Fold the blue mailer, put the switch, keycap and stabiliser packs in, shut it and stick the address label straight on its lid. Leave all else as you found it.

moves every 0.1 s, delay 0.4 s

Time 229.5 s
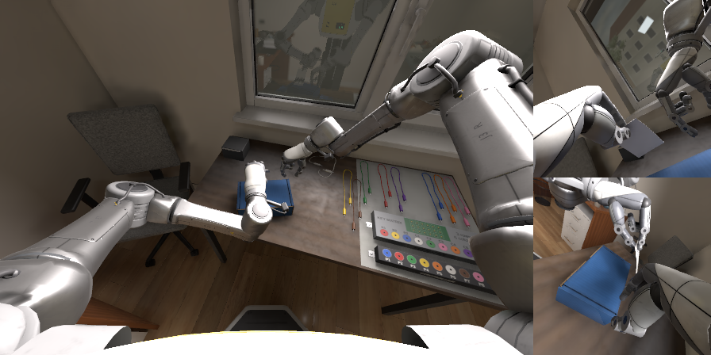C549 R527643379499600500400499499020t514525634i516576636m507547580r489543572e582529331 L496627367497565576512576436000t518456633i518445635m507452568r489454560e414602313 E500549

Lt501484494
L500500499500500501500t501484494
L500510499500498506500t501484493e506510495
L501521499500496510500t501484493e512519489
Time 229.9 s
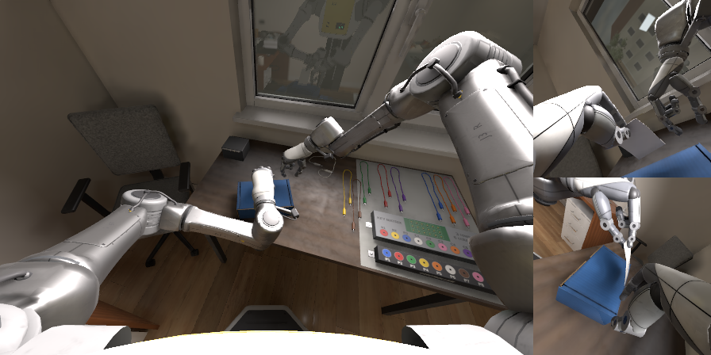C549 R527643379499600500400499499020t514525634i516576636m507547580r489543572e582529331 L500627363495565576514575436000t518456633i518445635m507452568r489454560e419606311 E500549

L501527495500496508500t501484493e511525482
L501526490500498504500t501484494e507525478
L500526487t501484494e503526476
L500524488500500501500t501484494e502523476
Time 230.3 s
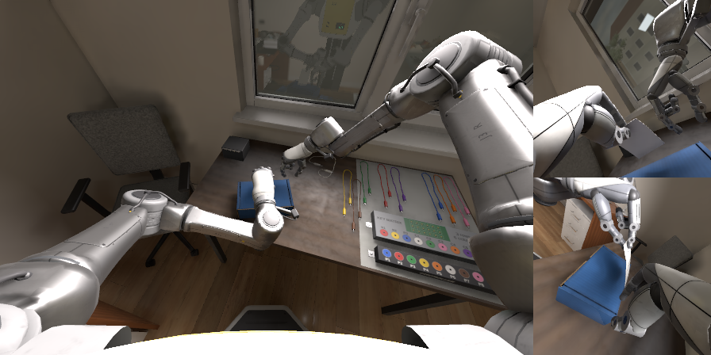C549 R527643379499600500400499499020t514525634i516576636m507547580r489543572e582529331 L500629363492565576512576436000t518456633i518445635m507452568r489454560e420607311 E500549

L500523489t501484494
L501521490t501484493
L500513494t501484493
Lt501484493
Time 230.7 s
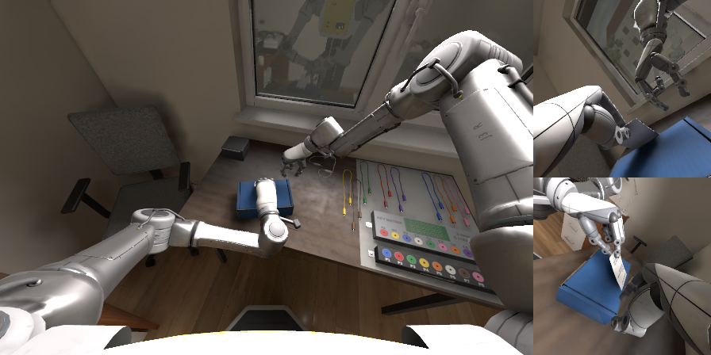C549 R527643379499600500400499499020t514525634i516576636m507547580r489543572e582529331 L500640360484564575508576436000t518456633i518445635m507452568r489454560e423618302 E500549

Lt501484494
Lt501484494
Lt501484494
Lt501484494
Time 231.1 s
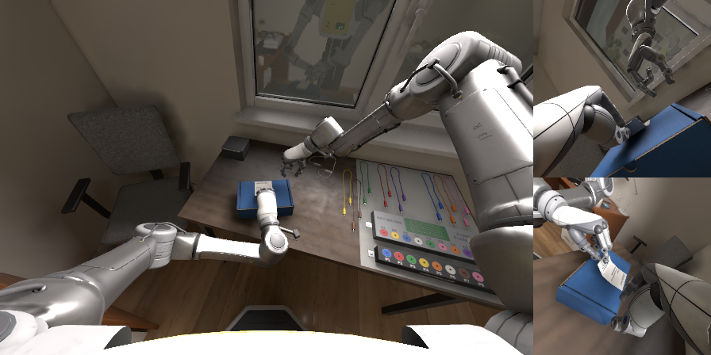C549 R527643379499600500400499499020t514525634i516576636m507547580r489543572e582530331 L500648357483564575507577436000t518456633i518445635m507452568r489454560e424623296 E500549

R487501497e495507502 Lt501484494
R465506493500501500500e490516505 Lt501484493
R448510491e486524506 Lt501484493
R443510491500501500500e478524507 Lt501484493
R450512491500501500500 Lt501484494
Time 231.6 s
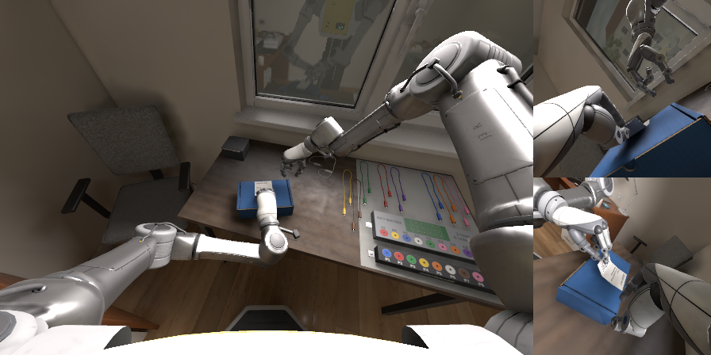C549 R527643379499600500400499499020t514525634i516576636m507547580r489543572e582530331 L500649357484564575507576436000t518456633i518445635m507452568r489454560e424623296 E500549

R462513493501501500500 Lt501484494
R478515495 Lt501484494
R491517498 Lt501484494
R499514500 Lt501484494
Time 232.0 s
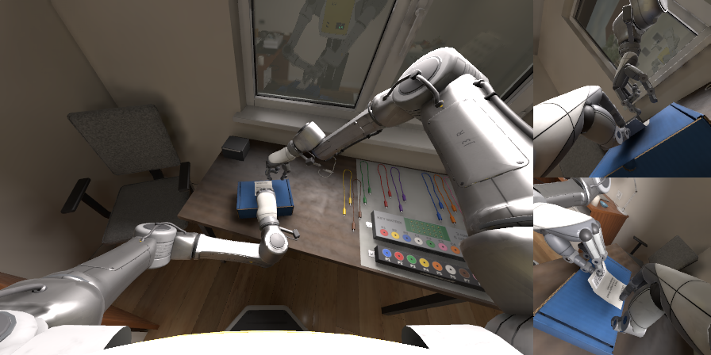C549 R509647376500600500400500500020t514525634i516576636m507547580r489543572e576536333 L500648357483564575507576436000t518456633i518445635m507452568r489454560e424623296 E500549

R502509499 Lt501484494
Ri500502500 Lt501484493
Lt501484493
Ri500503500 Lt501484493
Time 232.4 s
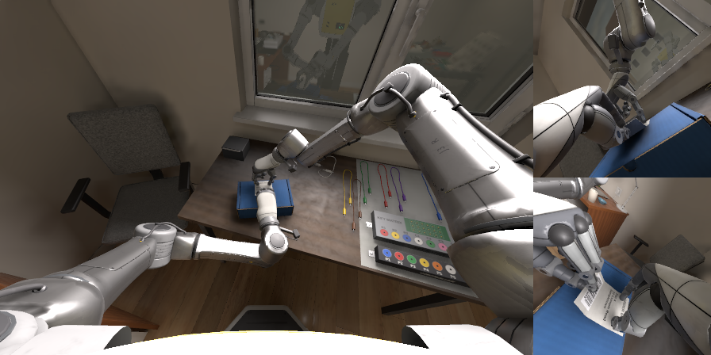C549 R498653375500600500400500501019t514525634i516575636m507547580r489543572e569543335 L500648357484564575507576436000t518456633i518445635m507452568r489454560e424623296 E500549

Lt500492497i502510496
R502508499500500500500 L500497501t500500501i500499500
L500496502t500501500
Rt500505500i500497500m500500499r500500498 L500496502
